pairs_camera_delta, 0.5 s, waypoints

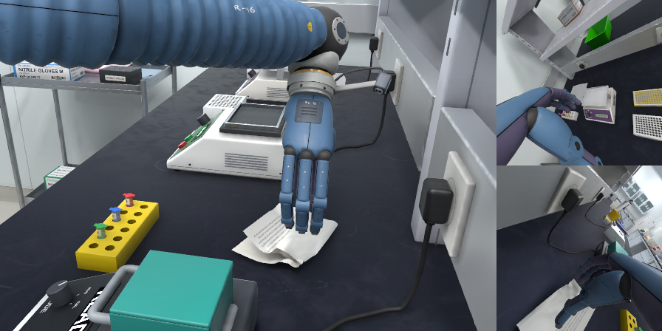R 87 59 634, -1 91 41, -19 40 -89, 68, tips 15 -1 143, 23 83 142, 6 83 142, -11 83 138. L -122 -505 1144, -2 92 40, -82 21 -53, 116, tips 15 27 139, 23 -111 142, 6 -111 142, -10 -112 137. Camera 373, 2 -92 -40

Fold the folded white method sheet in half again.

R: position x=+0 y=+4 z=+10 rotation rx=-0.4 ry=+15.4 rz=+6.7 grip=+1 thumb thumb_x=+0 thumb_y=+0 thumb_z=+0 index index_x=+0 index_y=-1 index_z=+0 middle middle_x=+0 middle_y=+0 middle_z=+0 ring ring_x=+0 ring_y=+0 ring_z=+0 | L: position x=+0 y=+0 z=+0
